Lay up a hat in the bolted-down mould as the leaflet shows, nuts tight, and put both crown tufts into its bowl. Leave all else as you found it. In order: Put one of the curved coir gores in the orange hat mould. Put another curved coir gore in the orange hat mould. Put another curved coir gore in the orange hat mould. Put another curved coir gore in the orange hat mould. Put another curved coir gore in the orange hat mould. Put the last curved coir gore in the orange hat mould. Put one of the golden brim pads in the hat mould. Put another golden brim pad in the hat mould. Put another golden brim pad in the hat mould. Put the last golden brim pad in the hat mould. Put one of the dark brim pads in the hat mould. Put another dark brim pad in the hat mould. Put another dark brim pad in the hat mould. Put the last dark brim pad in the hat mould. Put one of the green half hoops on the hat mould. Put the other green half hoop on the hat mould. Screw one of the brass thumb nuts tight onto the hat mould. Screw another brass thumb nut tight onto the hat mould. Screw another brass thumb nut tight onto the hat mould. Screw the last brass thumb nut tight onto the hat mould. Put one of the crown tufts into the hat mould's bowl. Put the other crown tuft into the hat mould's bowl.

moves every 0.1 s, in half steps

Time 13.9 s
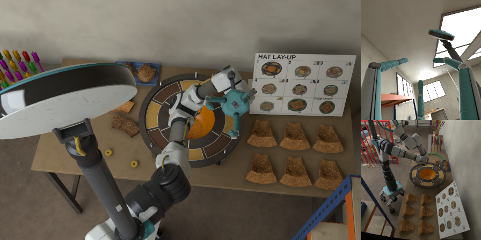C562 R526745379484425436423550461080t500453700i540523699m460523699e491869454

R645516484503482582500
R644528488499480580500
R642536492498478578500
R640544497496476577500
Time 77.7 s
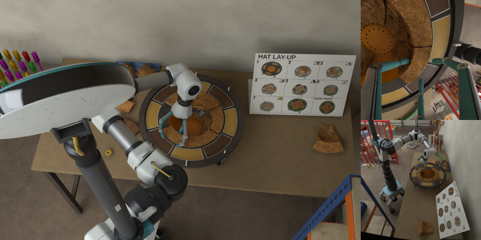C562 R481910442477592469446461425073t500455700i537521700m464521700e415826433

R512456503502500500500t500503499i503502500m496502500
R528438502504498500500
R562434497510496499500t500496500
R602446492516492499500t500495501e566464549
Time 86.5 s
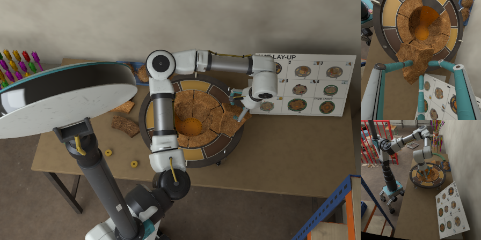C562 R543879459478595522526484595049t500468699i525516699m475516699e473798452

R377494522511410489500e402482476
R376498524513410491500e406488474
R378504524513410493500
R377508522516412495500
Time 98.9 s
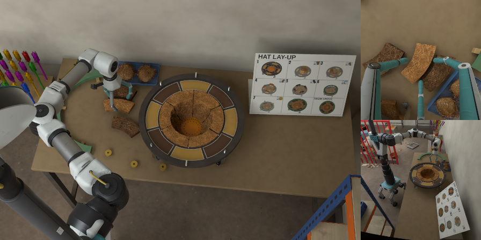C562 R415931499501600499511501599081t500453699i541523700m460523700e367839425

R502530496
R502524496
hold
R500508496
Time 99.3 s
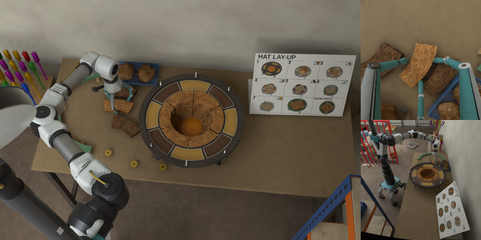C562 R415935499501600499511501599081t500453699i541524700m459524700e367842425

R500500498
Rt500503500i498499500m502499500
Rt500508500i493496500m507496500
Rt500512500i490494500m510494500
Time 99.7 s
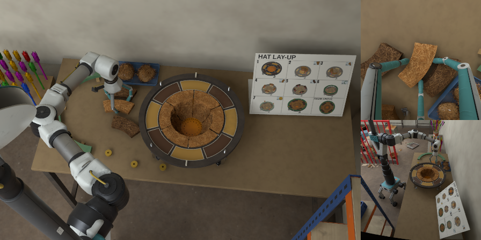C562 R415935499501600499511501599073t500458699i537522700m463522700e367842425

Rt500512500i490494500m510494500
Rt500502499i498498499m503497499
Rt500503499i497496499m504496499
hold
Ri497498499m502497499
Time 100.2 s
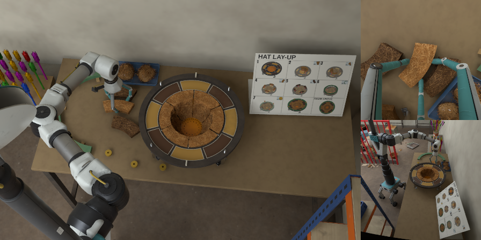C562 R415935499501600499511501599069t500459699i535520699m465521700e367842425

hold
hold
R502476496
R504452496502496500500i499498500m502497500
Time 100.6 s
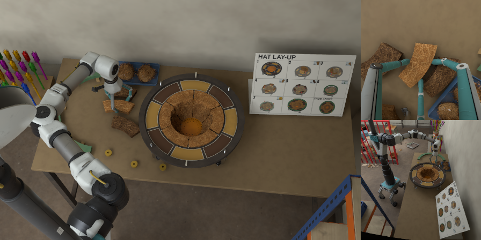C562 R415935499501600499511501599068t500459699i534520699m465520699e367842425

R509430493502486500500t500506499i497496500m504496500e502462504
R515416487500470500500
R526396478500446500500
R540378469500426500500
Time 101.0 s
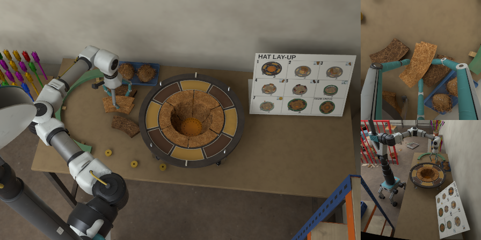C562 R417922498501600500495500600066t500460699i534520699m466520699e366834424

R551370460500410500500e510424503
R562376453500402500500e514422503
R574402444498398500500e521430506
R585432435498398500500
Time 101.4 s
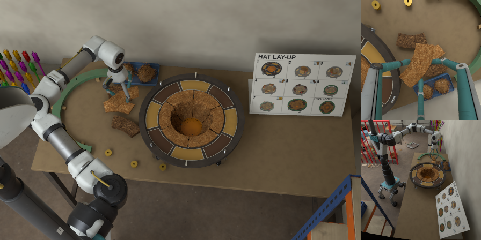C562 R427901491500600501443499582065t500461699i534519699m466519699e367820423

R600472426498398500500
R610502419500400500500
R606520421500408498500e539486531
R592526428500422498500e538488529
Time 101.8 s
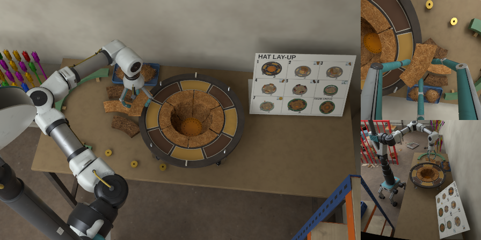C562 R445899479499600501407499538065t500461699i534519699m466519699e372814426

R568520446500442498500
R545514462500462498500
R524506480500480500500
hold
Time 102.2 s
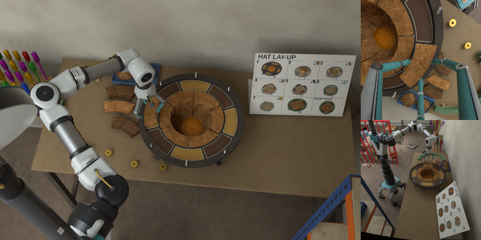C562 R454903472500600501401500511064t500462699i534519699m466519699e376812429

hold
R500498496500500498500
hold
hold
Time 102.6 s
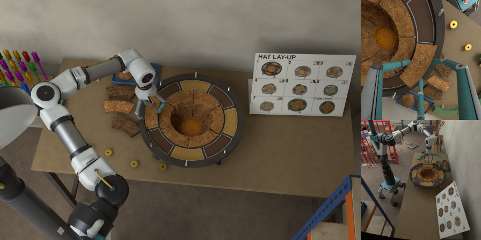C562 R455903471500600500401500510064t500462699i533519699m467519699e376812429

hold
R502510502
R502522504
R502530504
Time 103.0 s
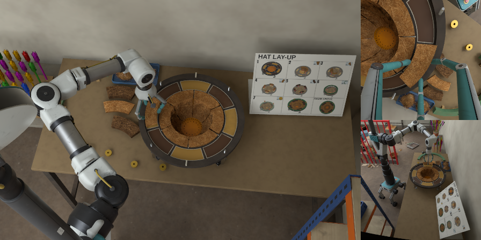C562 R455905472500600500401500510064t500462699i533519699m467519699e376814430

R500526500
R500522498t500504500i495497499m505497499
R500518496t500503500i497498499m503498499
Rt500501500i499499500m501499500
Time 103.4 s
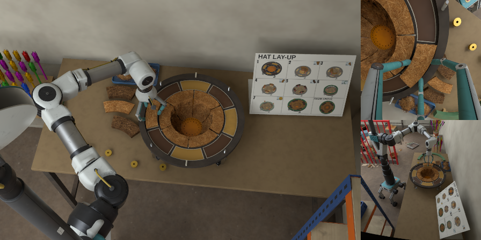C562 R455909472500600500401500510062t500462699i532518699m468519699e377816431

R502504498t500499500i501501501m499500501
R502500498t500498500i503501501m498501501
R500498498t500498500i504502501m497501501
R500498498t500498500i504502501m496502501
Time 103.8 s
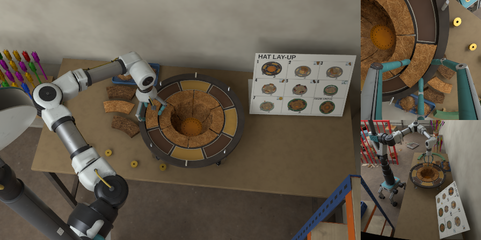C562 R455909472500600500401500510064t500460699i533519699m467519699e377816431

R500498498500500500500t500495500i508504501m492504501
Rt500495500i509505500m491505500
Rt500496500i509505500m491505500
hold
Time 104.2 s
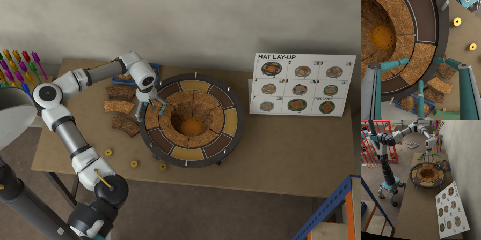C562 R455909472500600500401500510080t500454699i540523699m459523699e377816431

Rm496502500
R498486498500502500500t500503500i496498500m504498500
R492464503500508500500t500505500i493496500m507496500
R473452518500526500500
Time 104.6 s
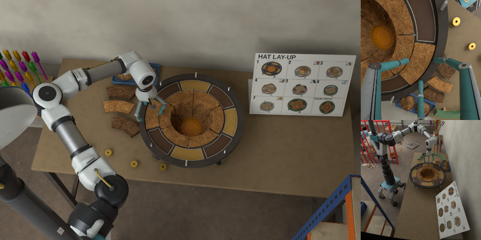C562 R454907473500600500401500512076t500457699i539522699m461522699e377815430

R447458540500552500500t500497500i501501500m499501500
R421474561500580500500
R402488576500600500500e473532486
R398506579500610500500e477538490
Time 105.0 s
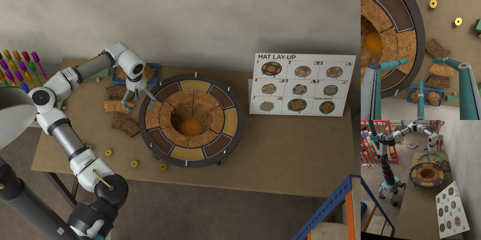C562 R443902482500600500413500549078t500454699i539523699m460523699e372817427

R404528576500616500500e486544497
R415558567500616502500
R428586556502616502500
R441600545502610502500
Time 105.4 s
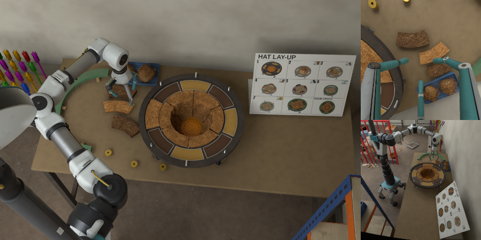C562 R427910494500600499463501593079t500454699i539523699m460523699e369826426

R453598534502598500500
R466582525502578500500
R477558516502554500500e511538511
R487534507502532502500
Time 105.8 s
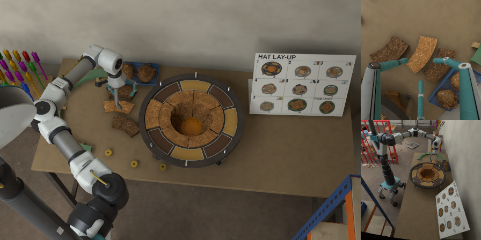C562 R420926499501600499512501599079t500454699i539523699m460523699e369836426

R494512502502516502500
hold
hold
hold
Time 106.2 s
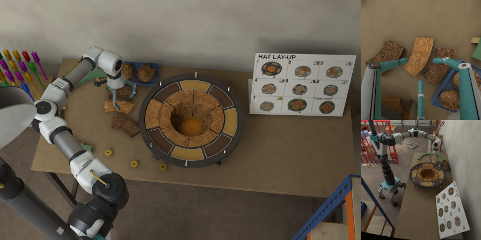C562 R419928500500600500519500598079t500454699i539523699m460523699e369837427

R488504495500490500500t500498500i502501500m498501500
R473510492500482500500
R469522492500480500500
R475528494500484500500
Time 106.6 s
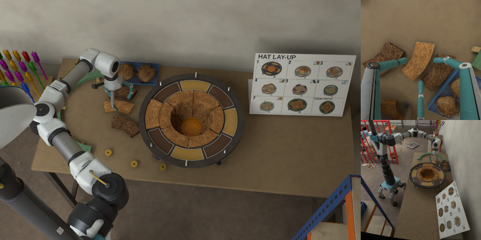C562 R415930499500600500510500599082t500452699i541524699m459524699e367838425

R488532495500490500500
R494530497
R498526498
R500522498
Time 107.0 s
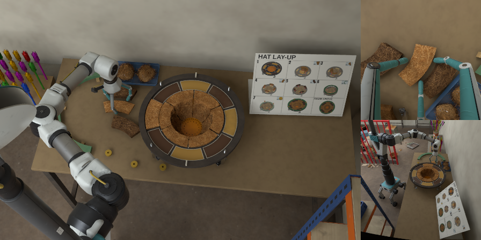C562 R414936499500600500507500600083t500452699i541524699m459524699e367841425

R502514498
hold
hold
R500498496t500503500i498499500m502499500
Rt500508500i493496500m507496500
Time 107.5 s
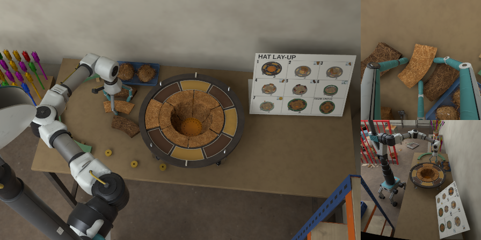C562 R414937499500600500507500600082t500453699i541524699m459524699e367843425

Rt500512500i490494500m510494500
Rt500512500i490494500m510494500
Rt500501500i498498500m502499500
Rt500503499i496496499m504497499
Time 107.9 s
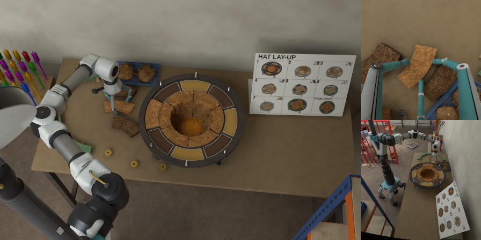C562 R414937499500600500507500600070t500459700i536522700m464521700e367843425

hold
Rt500506499i495495499m504497499
R502496498m503497500
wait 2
R502476498
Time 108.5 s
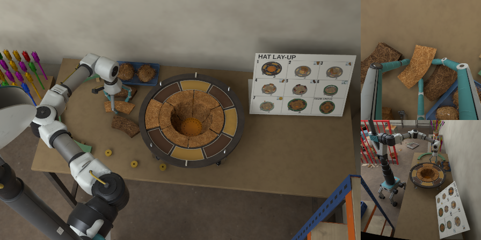C562 R414938499500600500507500600067t500460699i535521699m466520699e367843425

R502454498
R512432499e507466509
R524422500e515458517
R546404504
